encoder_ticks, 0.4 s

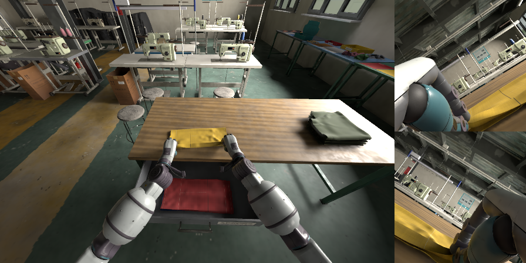R joints 22 27 -23 108 -30 -27 56, 729 -171 834, 71 8 -70, 70 8 71, 0, tips 19 48 153, 30 58 154, 4 60 154. L joints 20 26 -28 112 -44 -37 66, 697 140 838, 73 -1 -69, -69 1 -73, 0, tips 20 -48 153, 30 -60 154, 4 -58 153. Torso joints 501. Base. Head 0 45. Camera 183 0 1471, 71 0 -71, 0 -100 0
2299,2358,1785,3280,1709,1744,2682,0,19,48,153,30,58,154,4,60,154,2281,2339,1726,3326,1552,1625,2795,0,20,-48,153,30,-60,154,4,-58,153,501,0,0,2048,2048,2560

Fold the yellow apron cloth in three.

2254,2338,1806,3314,1676,1737,2681,0,26,86,135,28,36,142,7,49,148,2252,2346,1734,3348,1543,1632,2799,0,26,-86,135,28,-36,142,7,-49,147,501,0,0,2048,2048,2560
